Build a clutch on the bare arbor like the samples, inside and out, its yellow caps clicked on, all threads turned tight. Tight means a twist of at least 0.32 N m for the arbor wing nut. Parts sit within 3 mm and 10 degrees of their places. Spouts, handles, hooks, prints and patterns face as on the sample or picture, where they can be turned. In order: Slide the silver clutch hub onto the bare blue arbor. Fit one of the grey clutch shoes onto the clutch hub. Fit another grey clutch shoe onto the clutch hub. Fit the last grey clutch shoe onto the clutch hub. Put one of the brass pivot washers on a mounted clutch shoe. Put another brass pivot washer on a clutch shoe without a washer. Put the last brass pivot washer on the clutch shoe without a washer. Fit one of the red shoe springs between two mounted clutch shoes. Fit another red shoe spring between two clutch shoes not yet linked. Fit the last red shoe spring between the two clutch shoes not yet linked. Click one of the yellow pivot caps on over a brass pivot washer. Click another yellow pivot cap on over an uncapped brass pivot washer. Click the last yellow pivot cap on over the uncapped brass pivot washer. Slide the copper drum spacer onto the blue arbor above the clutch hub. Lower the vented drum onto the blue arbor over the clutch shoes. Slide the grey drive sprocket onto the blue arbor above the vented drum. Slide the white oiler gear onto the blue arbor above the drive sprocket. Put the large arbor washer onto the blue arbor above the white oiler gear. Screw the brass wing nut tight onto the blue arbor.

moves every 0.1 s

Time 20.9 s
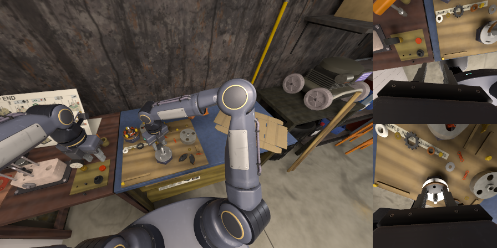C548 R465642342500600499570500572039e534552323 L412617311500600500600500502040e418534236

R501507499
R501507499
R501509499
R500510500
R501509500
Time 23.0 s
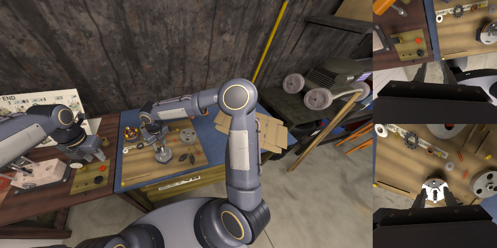C548 R466639341500600500570500571043e536550321 L412617311500600500600500502040e418534236

R531473493500501500508
R540492491500502500500
R543512490500503500500
R541526491
R537532492500502500500
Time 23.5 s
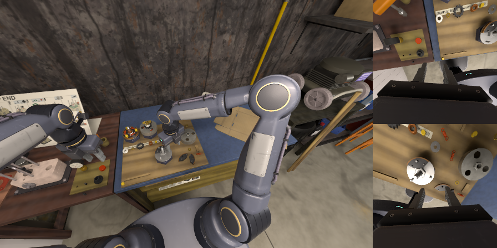C548 R486639337500600500573500569051e551544313 L412617311500600500600500502040e418534236

R529532493
R522530494500501500500
R514524496
R507516498
R503508499
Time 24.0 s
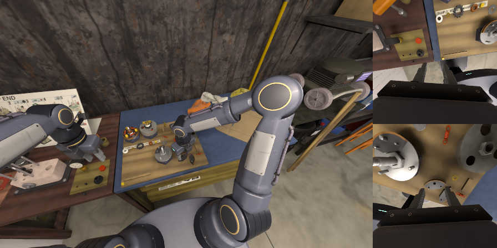C548 R497653335500600500574500568051e554545314 L412617311500600500600500502040e418534236

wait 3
R500499499
hold
hold
R499504499
R499508499
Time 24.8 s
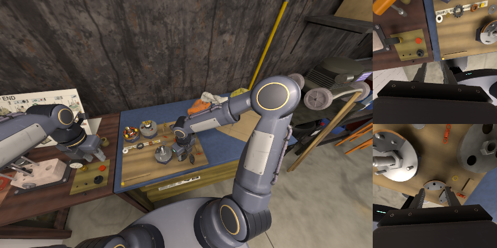C548 R497655335500600500574500568051e553546315 L412617311500600500600500502040e418534236

R500509499
R500508499
R500506499
hold
R501501500
